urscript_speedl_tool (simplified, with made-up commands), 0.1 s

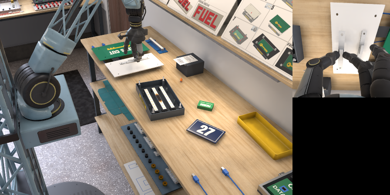R -66 775 1498, -1 100 -1, -41 0 91, 6, tips 0 -17 175, 30 94 176, 0 13 177, -30 94 177. Camera 869, -1 57 82, 100 2 0

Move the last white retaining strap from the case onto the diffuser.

speedl(in_tool([-0.002, 0.019, 0.102, 0.00, 0.00, 0.00]), a=5)
rq_move(255)
set_thumb([0.000, 0.000, 0.000])
set_index([0.000, 0.000, 0.000])
set_middle([0.000, 0.000, 0.000])
set_ring([0.000, 0.000, 0.000])
